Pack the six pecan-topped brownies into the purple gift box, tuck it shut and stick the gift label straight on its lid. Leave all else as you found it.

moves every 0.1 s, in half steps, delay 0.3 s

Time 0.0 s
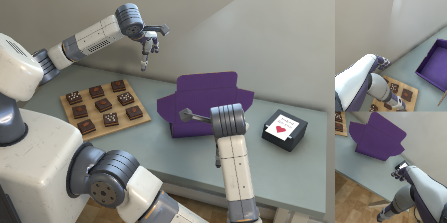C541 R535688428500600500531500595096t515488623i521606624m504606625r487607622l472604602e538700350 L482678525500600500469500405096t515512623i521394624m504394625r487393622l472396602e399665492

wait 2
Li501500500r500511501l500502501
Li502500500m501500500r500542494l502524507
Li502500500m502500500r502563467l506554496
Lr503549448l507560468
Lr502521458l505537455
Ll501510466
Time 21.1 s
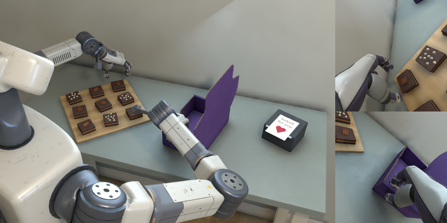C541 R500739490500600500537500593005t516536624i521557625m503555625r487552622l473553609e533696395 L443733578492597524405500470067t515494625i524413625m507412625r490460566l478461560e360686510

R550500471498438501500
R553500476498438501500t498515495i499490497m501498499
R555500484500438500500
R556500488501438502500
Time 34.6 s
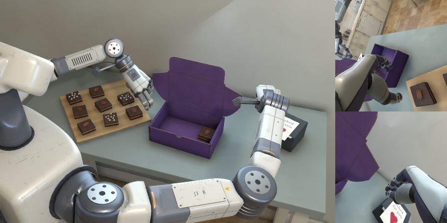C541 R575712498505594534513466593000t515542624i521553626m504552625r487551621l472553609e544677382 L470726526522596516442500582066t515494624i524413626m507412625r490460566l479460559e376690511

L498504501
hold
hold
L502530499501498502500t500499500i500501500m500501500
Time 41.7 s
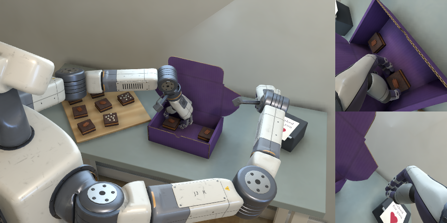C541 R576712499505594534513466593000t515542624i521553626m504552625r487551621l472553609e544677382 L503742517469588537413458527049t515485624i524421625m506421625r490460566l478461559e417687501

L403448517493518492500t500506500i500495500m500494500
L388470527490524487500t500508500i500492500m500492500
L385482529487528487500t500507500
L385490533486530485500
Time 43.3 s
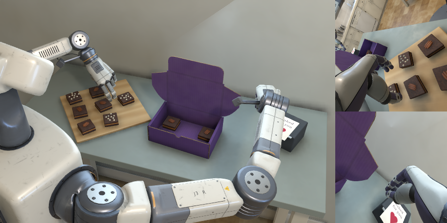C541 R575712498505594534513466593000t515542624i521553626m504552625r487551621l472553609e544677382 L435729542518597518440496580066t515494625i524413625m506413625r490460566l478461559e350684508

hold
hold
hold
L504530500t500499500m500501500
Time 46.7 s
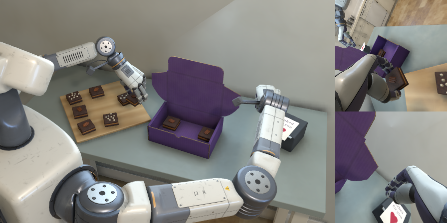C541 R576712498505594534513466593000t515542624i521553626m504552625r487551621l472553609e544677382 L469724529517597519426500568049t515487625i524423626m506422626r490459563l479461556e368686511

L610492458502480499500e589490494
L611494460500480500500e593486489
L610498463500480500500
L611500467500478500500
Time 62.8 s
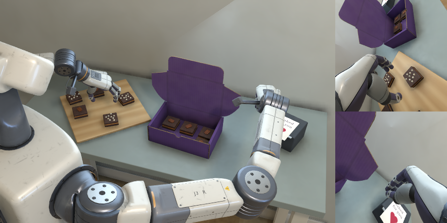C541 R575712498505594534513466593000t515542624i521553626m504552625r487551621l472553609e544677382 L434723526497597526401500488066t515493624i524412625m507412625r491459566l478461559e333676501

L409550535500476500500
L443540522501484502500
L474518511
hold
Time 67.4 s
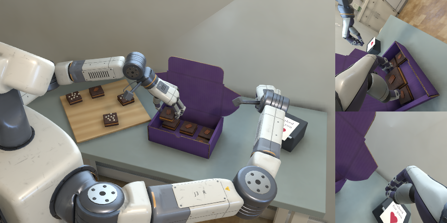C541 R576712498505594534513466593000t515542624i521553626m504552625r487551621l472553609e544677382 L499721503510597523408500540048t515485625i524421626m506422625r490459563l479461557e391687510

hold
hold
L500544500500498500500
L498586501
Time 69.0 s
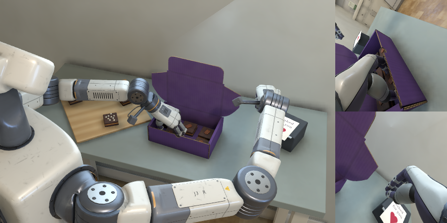C541 R576712498505594534513466593000t515542624i521553626m504552625r487551621l472553609e544677382 L499747503510597523408500540049t515485625i524421626m506421625r490459563l479461557e392698506

hold
Lr500500502
Ll501500501
L502498499501500502500
L502496496506496515500
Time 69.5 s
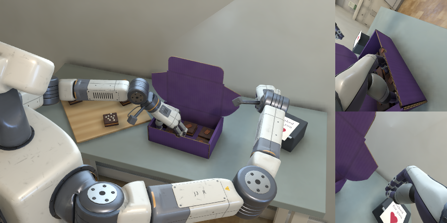C541 R575712498505594534513466593000t515542624i521553626m504552625r487551621l472553609e544677382 L499747503510597524408500540061t515492625i524415626m506415625r490460565l478461559e392698506

L505494492512492528500t500497500i500503500m500503500
L507492491515490538500i500501500m500502500r500500499l500500499
L508492493516488539500t500496500i500504500m500505500r500500501l500500501
L502494496513490539500t500496500i500505500m500504500r500500501l500500501
L497496499511490535500t500496500m500505500
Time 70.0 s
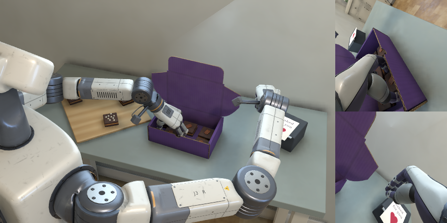C541 R575712499505594534513466593000t515542624i521553626m504552625r487551621l472553609e544677382 L499746503499596528408488537058t515490625i524417626m506417625r490460566l479461559e396696506

L490498503509492527500t500496500i500505500m500504500
L489500504507496517500t500496500m500503500
L485500506t500499500i500501500
L487500505t500498500i500502500m500502500r500500498l500500498
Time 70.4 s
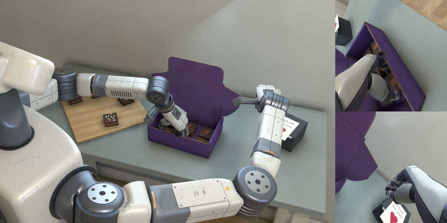C541 R576712498505594534513466593000t515542624i521553626m504552625r487551621l472553609e544677382 L499745502474590535412463529049t515486625i524422626m506422626r490460566l479461560e409690504

Lt500498500r500500497
Lt500497500i500502500r500500497l500500498
Lt500499500i500500499m500499500r500500501l500500501
Li500499500m500499500
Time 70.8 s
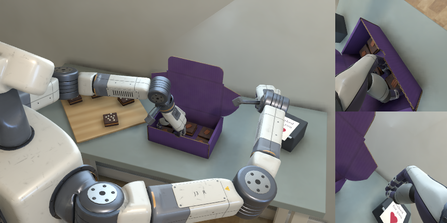C541 R575712499505594534513466593000t515542624i521553626m504552625r487551621l472553609e544677382 L496745503469587537413458527043t515483625i524424626m506425626r490460565l478461559e411688504

Li500499500r500500502
L500482500t500504500i500496500m500496500
L502448499498500501500l501500500
L492416507
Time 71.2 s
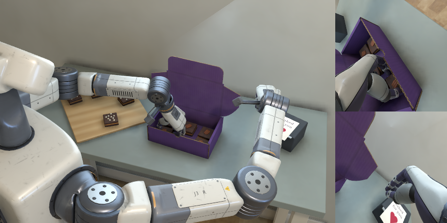C541 R576712498505594534513466593000t515542624i521553626m504552625r487551621l472553609e544677382 L496745503469588537413458527042t515481625i524425625m506424626r490460565l478461559e410689504

L472400516e478448525
L445408537501496497500
L423426555501490495500
L408452568501482490500t500509500i500491500m500492500
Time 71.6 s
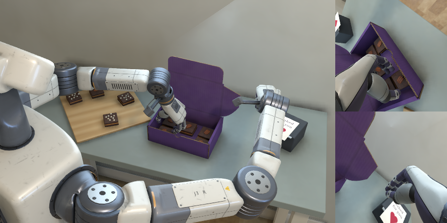C541 R576712498505594534513466593000t515542624i521553626m504552625r487551621l472553609e544677382 L495735504469588537414458527049t515485625i524421625m506421626r490460566l479461559e410685505

L400468575499476487500
L398480579500474484500
L398488579500472484500
L401494580502472483500e380494501
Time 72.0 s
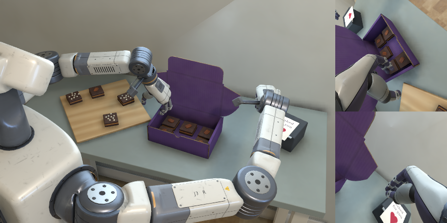C541 R575712499505594534513466593000t515542624i521553626m504552625r487551621l472553609e544677382 L481721514471589535410462520058t515490625i524416625m506416626r490460566l479461559e397678511

L402500581502472483500m500499500
L403506583502472483500
L402508586500472484500
L405512586500472484500
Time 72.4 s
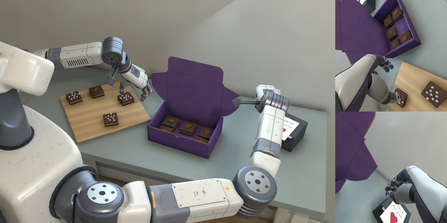C541 R575712498505594534513466593000t515542624i521553626m504552625r487551621l472553609e544677382 L462719529475592530404473503066t515494625i524412625m506413626r490460566l479461559e373678514

L406516585502472483500
L407522587502472483500
L407528587502472483500
L415538585502474483500e444492475
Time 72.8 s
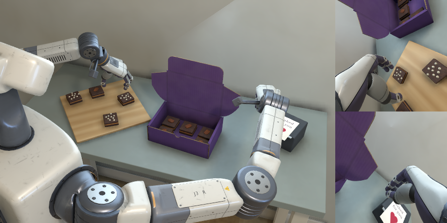C541 R575712498505594534513466593000t515542624i521553626m504552625r487551621l472553609e544677382 L444721545480594526402484485067t515494625i524412625m506412626r490460566l479461559e353678510

L419554580502472483500
L441550561502478487500
L467532531500488493500
L492508510
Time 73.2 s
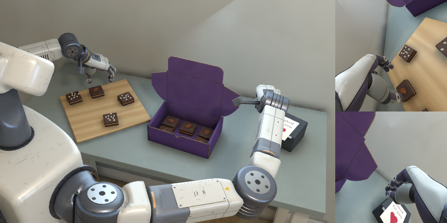C541 R575712498505594534513466593000t515542624i521553626m504552625r487551621l472553609e544677382 L427727562487596524406495467067t515494625i524412625m506412626r490460566l479461559e339677505

hold
hold
hold
hold
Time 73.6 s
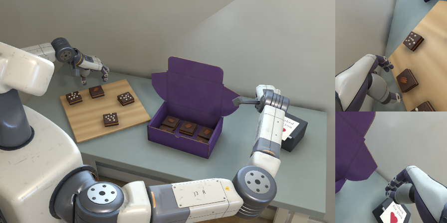C541 R575712499505594534513466593000t515542624i521553626m504552625r487551621l472553609e545677382 L421733568489597523408500460067t515494625i524412625m506412626r490460566l479461559e335677503

L503530501502500499500t500498500i500502500m500502500
L504558500r500500498l500500499
L503568498i500502500r500500499l500500499
L501552502i499500500r500500501l500500501
L500532500i500499500l500500501
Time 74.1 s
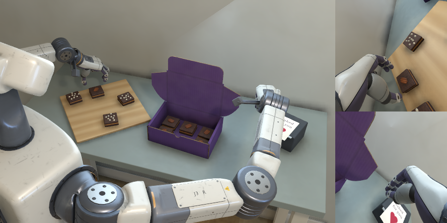C541 R575712498505594534513466593000t515542624i521553626m504552625r487551621l472553609e544677382 L421733568490597524408500460066t515494625i524413625m506412626r490460566l479461559e336678503

L500518500r500500501
hold
hold
hold
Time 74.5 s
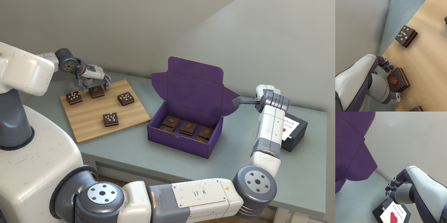C541 R575712499505594534513466593000t515542624i521553626m504552625r487551621l472553609e544677382 L421744568490597524408500460063t515492625i523414625m506414626r490460566l479461560e337681503

Lt500496500i500506500m500505500
hold
Lt500496500i500506500m500505500
Lt500496500i500505500m500505500
Lt500496500i500505500m500505500
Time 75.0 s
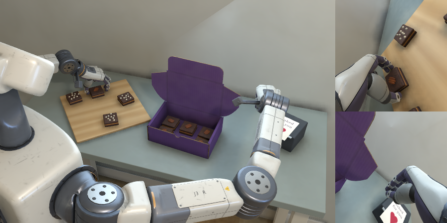C541 R575712499505594534513466593000t515542624i521553626m504552625r487551621l472553609e544677382 L421745568490597524408500460061t515491625i524415625m506415626r490460566l479461560e337681503

Lt500501500i500501500m500506500
Lt500498500m500501499r500500499l500500499
Lt500497500r500500498l500500498
L510482489t500495499i500501500r500500497
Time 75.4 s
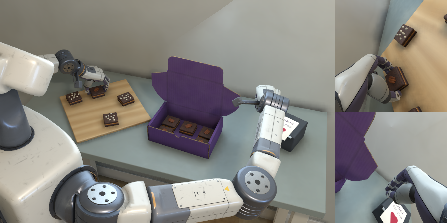C541 R576712498505594534513466593000t515542624i521553626m504552625r487551621l472553609e544677382 L421745568490597524408500460051t515488625i524422625m506422626r490460566l479461560e337681503

L530448473m500501500l501500498
L553424452500506500500t500497500i500502500m500502500
L571426435500516500500t500498500
L583446423500524500500
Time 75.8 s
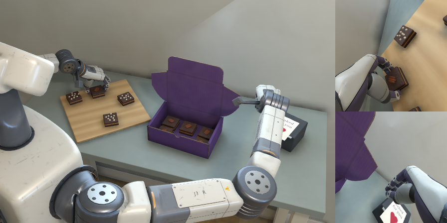C541 R575712499505594534513466593000t515542624i521553626m504552625r487551621l472553609e545677382 L422743566490597524408500460051t515487624i524421625m506421625r490460564l478461558e337681503

L589458422500526500500r500499499e535502516
L592468420500528500500e547500521
L592472420500528500500
L594476419500528500500
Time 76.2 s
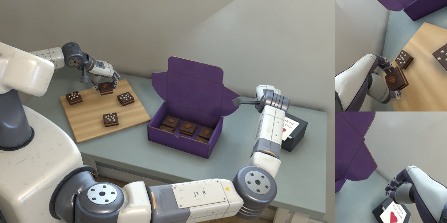C541 R576712498505594534513466593000t515542624i521553626m504552625r487551621l472553609e545677382 L436731554492596525405500470050t515487624i524422625m506422625r490460563l479461557e340680505

L592480420500528500500
L595482421500528500500
L597486420498528501500
L598486422498528501500
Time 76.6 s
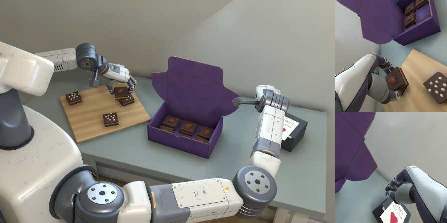C541 R576712498505594534513466593000t515542624i521553626m504552625r487551621l472553609e544677382 L454725539497596527401500488050t515487624i524422625m506422625r490459562l479461557e349681508

L598490422499528498500
L599490423499528498500e592506506
L598492426500526500500t500497500i500502500m500502500e594502502
L601494427500528500500e603500497
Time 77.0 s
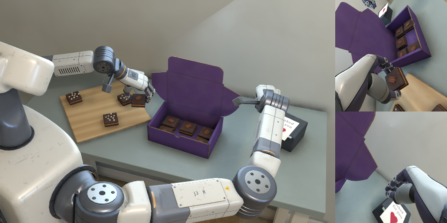C541 R576712499505594534513466593000t515542624i521553626m504552625r487551621l472553609e544677382 L472723524501597526400499507049t515487624i524422625m506422625r490459562l479461557e364684511

L603498427500528500500
L605500431500528500500t500497500
L605502438500526500500
L585504452499522498500
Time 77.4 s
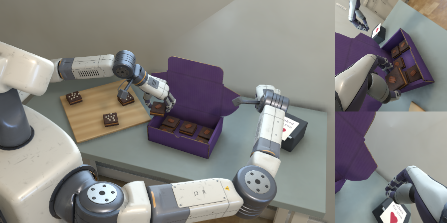C541 R575712499505594534513466593000t515542624i521553626m504552625r487551621l472553609e544677382 L492722510506597525403500525049t515487624i524423625m506423625r490459562l479461557e382685512

L548502474
hold
hold
L498498501502500499500
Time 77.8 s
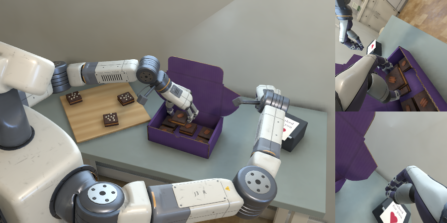C541 R576712498505594534513466593000t515542624i521553626m504552625r487551621l472553609e544677382 L510722498510597524408500540048t515486624i524423625m506423625r490459562l479461557e402686508

hold
hold
L500540500
L500580500498502501500
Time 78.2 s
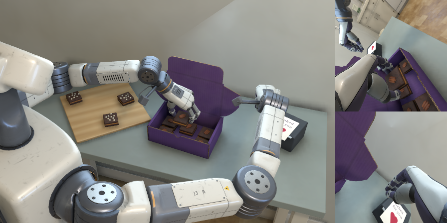C541 R575712499505594534513466593000t515542624i521553626m504552625r487551621l472553609e544677382 L510722498511596524409500540048t515486624i524423625m506423625r490459562l479461557e404686507

L498606501e495542487
L500596500
L500576500
L501558497
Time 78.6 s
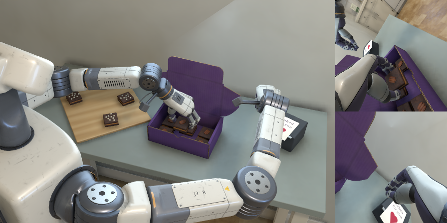C541 R575712498505594534513466593000t515542624i521553626m504552625r487551621l472553609e544677382 L511731498510597524409500541048t515486624i524423625m506423625r490459562l479461557e404689506

L500534500
L500522500
Lt500499500i500501500m500501500
Lt500501500i500499500m500499500
